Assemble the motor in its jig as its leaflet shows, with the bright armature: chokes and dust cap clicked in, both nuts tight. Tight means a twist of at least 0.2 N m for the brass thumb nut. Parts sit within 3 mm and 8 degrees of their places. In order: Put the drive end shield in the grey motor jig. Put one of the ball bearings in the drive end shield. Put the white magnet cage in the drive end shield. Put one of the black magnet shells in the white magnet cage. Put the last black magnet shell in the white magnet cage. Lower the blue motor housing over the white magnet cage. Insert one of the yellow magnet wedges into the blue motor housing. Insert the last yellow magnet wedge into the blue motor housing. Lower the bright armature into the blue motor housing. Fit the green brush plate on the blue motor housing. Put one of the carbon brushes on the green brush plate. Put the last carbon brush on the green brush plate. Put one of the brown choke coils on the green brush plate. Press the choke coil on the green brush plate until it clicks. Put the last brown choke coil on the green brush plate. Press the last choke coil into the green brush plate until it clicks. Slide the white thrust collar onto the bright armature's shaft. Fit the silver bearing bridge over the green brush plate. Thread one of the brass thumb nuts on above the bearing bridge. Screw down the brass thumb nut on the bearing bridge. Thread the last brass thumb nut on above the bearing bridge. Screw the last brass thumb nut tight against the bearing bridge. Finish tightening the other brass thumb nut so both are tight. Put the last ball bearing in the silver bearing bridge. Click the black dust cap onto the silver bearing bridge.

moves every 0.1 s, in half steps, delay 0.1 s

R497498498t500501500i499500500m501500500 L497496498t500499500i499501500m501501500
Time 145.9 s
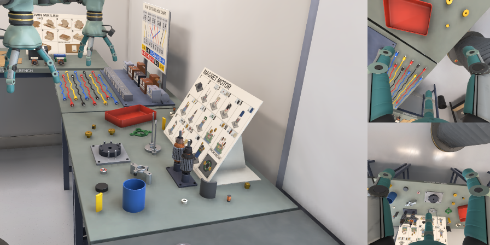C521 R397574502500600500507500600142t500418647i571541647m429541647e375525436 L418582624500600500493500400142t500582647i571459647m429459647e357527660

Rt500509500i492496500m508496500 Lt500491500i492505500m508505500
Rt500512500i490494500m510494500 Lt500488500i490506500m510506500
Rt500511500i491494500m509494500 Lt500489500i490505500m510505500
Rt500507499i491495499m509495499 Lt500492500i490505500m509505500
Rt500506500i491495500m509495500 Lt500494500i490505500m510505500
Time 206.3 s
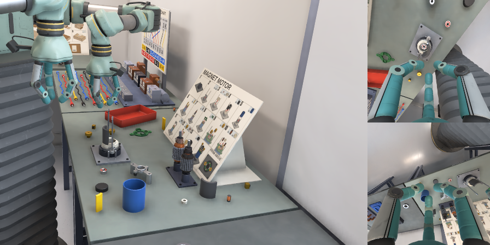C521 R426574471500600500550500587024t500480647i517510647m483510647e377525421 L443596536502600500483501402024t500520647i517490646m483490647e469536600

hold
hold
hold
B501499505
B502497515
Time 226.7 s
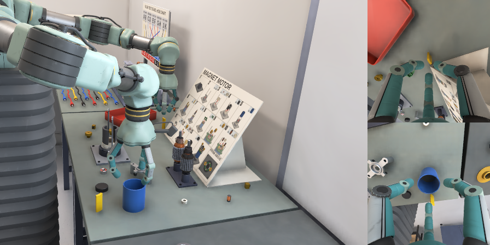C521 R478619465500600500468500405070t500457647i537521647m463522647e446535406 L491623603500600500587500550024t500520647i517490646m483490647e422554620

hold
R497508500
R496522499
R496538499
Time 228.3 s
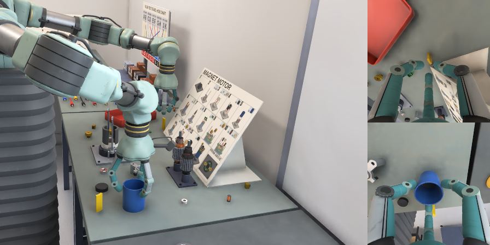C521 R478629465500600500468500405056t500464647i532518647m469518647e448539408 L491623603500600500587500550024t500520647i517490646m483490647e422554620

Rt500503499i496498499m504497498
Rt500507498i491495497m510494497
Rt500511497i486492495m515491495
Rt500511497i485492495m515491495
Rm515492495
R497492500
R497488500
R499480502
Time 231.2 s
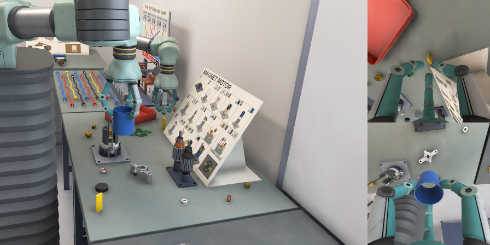C521 R463587502501600501474501403054t500465647i531517647m470518647e465519433 L491623603500600500587500550024t500520647i517490646m483490647e422554620

R447468624500492500500t500511497i486493495m513491495
R445484627500492500500
R446498629500492500500
R448518620502494501500
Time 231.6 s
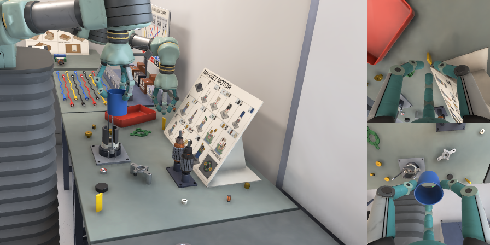C521 R457583520501600500478500402054t500465647i530517646m470517647e471515449 L491623603500600500587500550024t500520647i517490646m483490647e422554620

R452540606502494501500
R466570576
R478588548
R488584524501498498500
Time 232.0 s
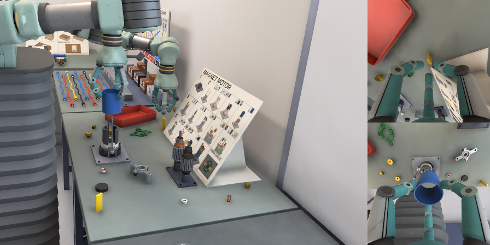C521 R450593537500600500481500402054t500465647i530517646m470517647e475522473 L491623604500600500587500550024t500520647i517490646m483490647e422554620

R493564507i487492496m515493495
R497536500
hold
R496502499
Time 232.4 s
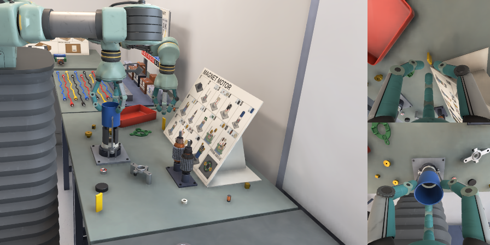C521 R449602538501600500482501402054t500465647i531517646m470517647e476528476 L491623604500600500587500550024t500520647i517490646m483490647e422554620

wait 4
R498496499
hold
R500496497
hold
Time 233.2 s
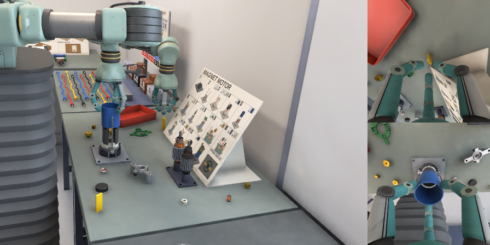C521 R449602538501600500482501402054t500465647i531517646m470517647e476528476 L491623604500600500587500550024t500520647i517490646m483490647e422554620

hold
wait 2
R496498499
R497500498
R497504498502500501500
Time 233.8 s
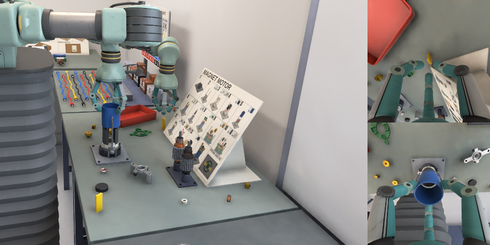C521 R449602538501600501482501402054t500465647i531517646m470517647e476528475 L491623604500600500587500550024t500520647i517490646m483490647e422554620

R497506498
R497508498
R496510499
R497510500m514491495
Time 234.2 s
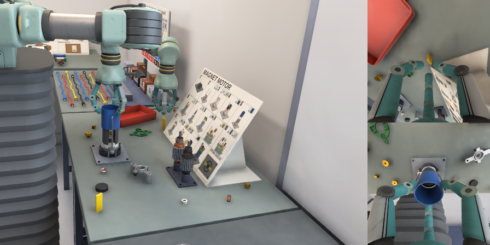C521 R449604538501600501482501402054t500465647i531517646m470517647e476530475 L491623604500600500587500550024t500520647i517490646m483490647e422554620

R497508500
R498504499
hold
hold
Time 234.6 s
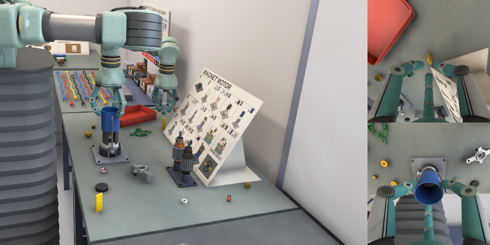C521 R449605538501600501482501402054t500465647i531517646m470517647e476531475 L491623604500600500587500550024t500520647i517490646m483490647e422554620

hold
R497498500
R497500500
R497504500
R497506500
R497510500
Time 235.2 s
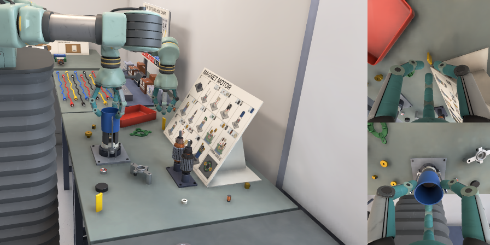C521 R449606538501600501482501402054t500465647i531517646m470517647e476531475 L491623604500600500587500550024t500520647i517490646m483490647e422554620

R498514499
R497520498
R497526498
R497532498
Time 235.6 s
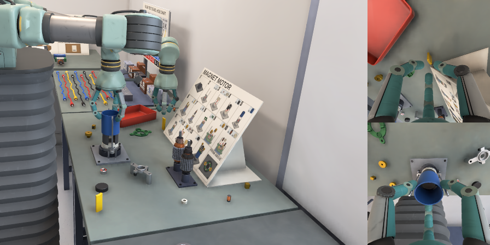C521 R449609538501600501482501402054t500465647i531517646m470517647e476534475 L491623604500600500587500550024t500520647i517490646m483490647e422554620

R497536500
R497538500
R497534500
R498526499
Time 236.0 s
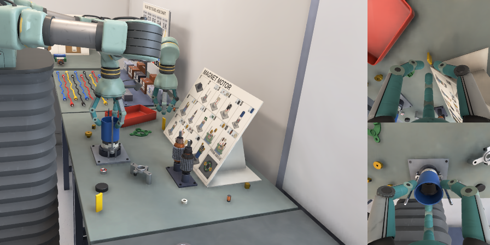C521 R449615538500600501482501402054t500465647i531517646m470517647e476537476 L491623604500600500587500550024t500520647i517490646m483490647e422554620

R498518499
R498512499
R496508499
R496504499
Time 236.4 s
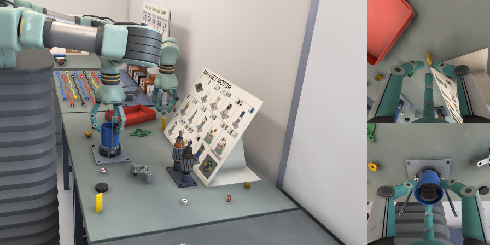C521 R449619538501600501482501402054t500465647i531517646m470517647e476541476 L491623604500600500587500550024t500520647i517490646m483490647e422554620

hold
R498498499
hold
hold
R498498499t500506498i493496498m507496498 L496508499498502499500
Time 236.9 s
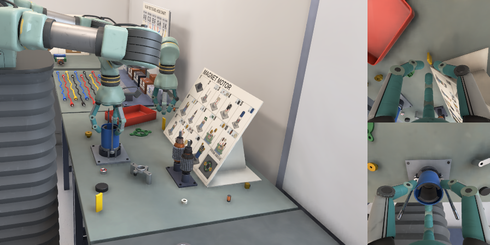C521 R449620538501600501482501402054t500465647i531517646m470517647e476541476 L491623604500600500587500550024t500520647i517490646m483490647e422554620

Rt500501500i500500501m501500500 L496518499498504499500
Rt500499500i501501500m499501500 L496532499
Rt500497500i502501500m498501500 L497540500
Rt500496500i503502500m497502500 L497538500
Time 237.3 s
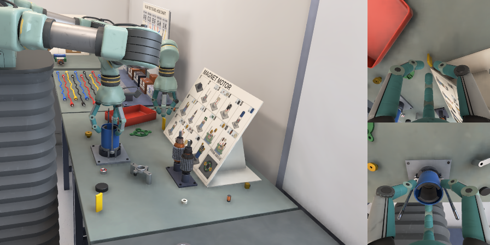C521 R449620538501600501482501402058t500463647i532518647m468518647e476541476 L491627604500600500587500548024t500520647i517490646m483490647e422556619

R498496499t500496500i504502500m495503500 L497530500t500495500i496502500m504502500
R498484499m496502500 L497516498t500494500m505503500
R497464498 Lt500494500i496502500m505503500
R497430490500496500500 Lt500494500i496502500m505503500
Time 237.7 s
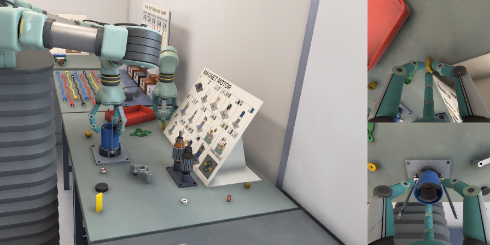C521 R449619538501600501482501402066t500459647i536520647m464520647e476541476 L491632604500600500588500548016t500515647i514492647m486492647e422559618

R499402477500490500500t500505500i496498500m504498500 Lt500494500i496502500m505503500
R504390449498478499500t500512500i489494500m511494500 Lt500494500i496502500m505503500
R511398422498466499500t500512500i489494500m511494500 Lt500499499m502501499
R527426399498456499500t500513500i489494500m511494500 Lt500496497i496503497m505503496
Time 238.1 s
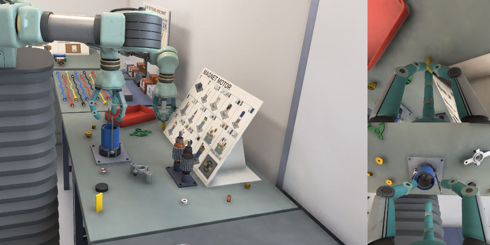C521 R450604533501600501489501401052t500467647i530517647m470517647e476531472 L491632604500600500588500548008t500510648i511493647m490494648e422559617

R544454389499448502500t500509500i492496500m508495500 Lt500495497m505504496
R556478378499444502500t500504499i494497498m506497498 Lt500494498i497503498
R560490373499442502500t500503500i497498500m503498500 Lm503504498
R552496368498442499500t500502499i497499499m503499499
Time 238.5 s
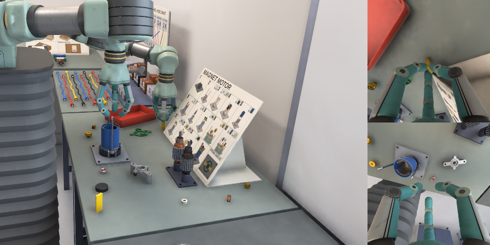C521 R457597515500600501517501402031t500477646i520512646m480512646e472522451 L491632604500600500588500548005t500510647i510494646m492494646e422559617

R539496361498442499500t500504499i496498499m504498499
R522498357498444499500t500501500i499500500m501500500 L494492501
R509502355498446499500t500502499i497498499m503498499e412504365 L494488501
R496518360498448499500t500500501i500500501m500500501 L496482502
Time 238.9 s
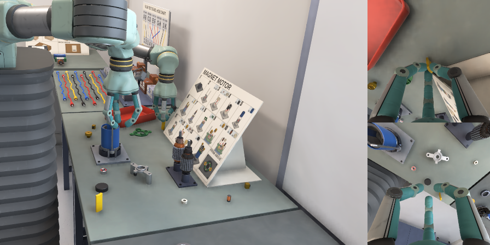C521 R464597489500600501551501414025t500480646i518510646m482510646e458521421 L491631603500600500588500548005t500510647i510494646m492494646e422559618

R487536366498450499500t500502499i497498499m502498499 L497478500
R478558375497452500500m502499499e406564400 L497478500
R473578386497454500500t500501500i499499500m501499500e408572411 L497480500
R470594400497458500500t500501500i498499499m502499499e421568432
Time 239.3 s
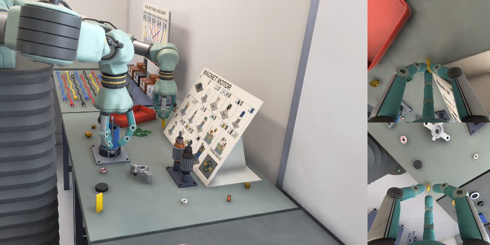C521 R461605468500600501572501431020t500481645i515509645m484509645e441529402 L491628603500600500588500548005t500510647i510494646m492494646e422558619

R470600418498464499500m502499500e436556452 Le506498492
R476588444498476499500t500498501i502501501m498501501 Li498503499m502505499
R484568467498486499500t500498501
R490540486
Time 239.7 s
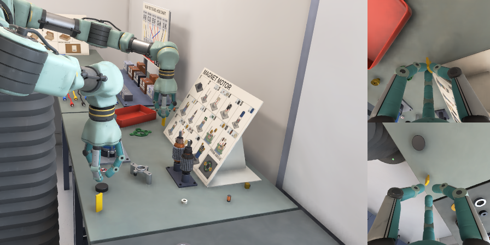C521 R458619458500600500582500443021t500481646i515509645m484509646e433536396 L491628604500600500588500548006t500510647i510494646m491494647e422557619

hold
hold
R497498500500500500500
hold
hold
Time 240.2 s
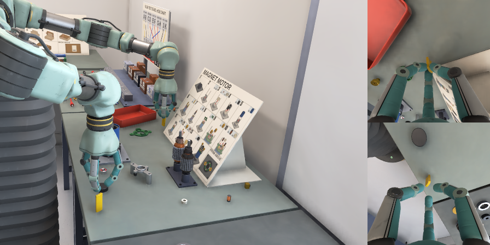C521 R457623456500600500583500444024t500480646i517510646m483510646e433537396 L491628603500600500588500548006t500510647i510494646m491494647e422557619

L486480488500512500500
L477462474498524499500
L460434452498542499500
L447416436498556499500t500494497i499504499e487462535
